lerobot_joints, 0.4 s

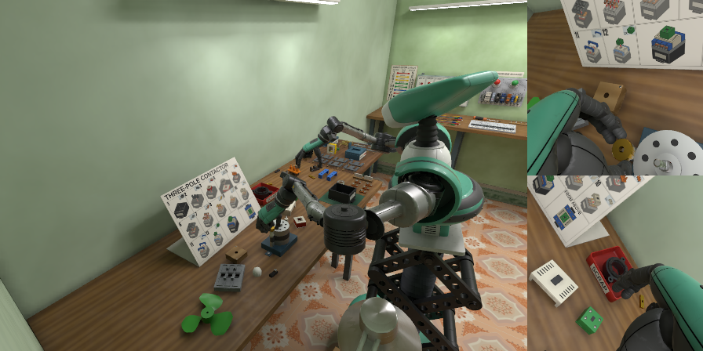R joints 59 54 -39 122 59 -85 31, 493 -169 1008, 1 0 -100, 94 34 0, 88, tips 15 -5 125, 24 98 125, 7 98 126, -10 40 66, -21 39 59. L joints 104 64 -104 118 59 -74 96, 508 235 917, -3 -19 -98, -83 -54 13, 23, tips 14 -26 124, 23 -63 125, 7 -66 125, -10 -43 56, -22 -42 51. Torso joints 241. Base. Camera 112 1028 1578, 42 -79 -44, -89 -45 -4
{"right_j1.pos": 59.1, "right_j2.pos": 54.1, "right_j3.pos": -38.8, "right_j4.pos": 121.8, "right_j5.pos": 59.3, "right_j6.pos": -85.1, "right_j7.pos": 31.5, "right_grip.pos": 92, "right_thumb_x.pos": 15.2, "right_thumb_y.pos": -4.5, "right_thumb_z.pos": 124.8, "right_index_x.pos": 23.6, "right_index_y.pos": 98.5, "right_index_z.pos": 125.3, "right_middle_x.pos": 6.7, "right_middle_y.pos": 98.2, "right_middle_z.pos": 125.6, "right_ring_x.pos": -9.7, "right_ring_y.pos": 40.0, "right_ring_z.pos": 66.0, "right_little_x.pos": -21.4, "right_little_y.pos": 39.2, "right_little_z.pos": 59.4, "left_j1.pos": 103.8, "left_j2.pos": 64.0, "left_j3.pos": -103.9, "left_j4.pos": 117.6, "left_j5.pos": 58.6, "left_j6.pos": -74.1, "left_j7.pos": 96.2, "left_grip.pos": 24, "left_thumb_x.pos": 13.9, "left_thumb_y.pos": -26.3, "left_thumb_z.pos": 124.0, "left_index_x.pos": 23.0, "left_index_y.pos": -62.5, "left_index_z.pos": 124.6, "left_middle_x.pos": 7.2, "left_middle_y.pos": -66.5, "left_middle_z.pos": 125.0, "left_ring_x.pos": -10.0, "left_ring_y.pos": -43.4, "left_ring_z.pos": 55.6, "left_little_x.pos": -21.8, "left_little_y.pos": -42.1, "left_little_z.pos": 50.5, "t1.pos": 240.7, "forward.pos": 0.0, "left.pos": 0.0, "turn_left.pos": 0.0}

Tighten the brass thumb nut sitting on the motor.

{"right_j1.pos": 58.9, "right_j2.pos": 54.0, "right_j3.pos": -39.0, "right_j4.pos": 121.7, "right_j5.pos": 59.1, "right_j6.pos": -84.9, "right_j7.pos": 31.4, "right_grip.pos": 92, "right_thumb_x.pos": 14.8, "right_thumb_y.pos": -5.4, "right_thumb_z.pos": 124.9, "right_index_x.pos": 23.6, "right_index_y.pos": 98.5, "right_index_z.pos": 125.2, "right_middle_x.pos": 6.7, "right_middle_y.pos": 98.0, "right_middle_z.pos": 125.6, "right_ring_x.pos": -9.8, "right_ring_y.pos": 40.1, "right_ring_z.pos": 66.2, "right_little_x.pos": -20.9, "right_little_y.pos": 39.5, "right_little_z.pos": 58.6, "left_j1.pos": 102.7, "left_j2.pos": 46.3, "left_j3.pos": -101.8, "left_j4.pos": 99.7, "left_j5.pos": 75.1, "left_j6.pos": -101.0, "left_j7.pos": 135.9, "left_grip.pos": 23, "left_thumb_x.pos": 14.1, "left_thumb_y.pos": -26.5, "left_thumb_z.pos": 124.0, "left_index_x.pos": 22.7, "left_index_y.pos": -61.5, "left_index_z.pos": 124.3, "left_middle_x.pos": 6.9, "left_middle_y.pos": -65.9, "left_middle_z.pos": 124.9, "left_ring_x.pos": -10.2, "left_ring_y.pos": -43.7, "left_ring_z.pos": 55.4, "left_little_x.pos": -21.3, "left_little_y.pos": -41.8, "left_little_z.pos": 51.2, "t1.pos": 242.1, "forward.pos": 0.0, "left.pos": -0.2, "turn_left.pos": 0.0}
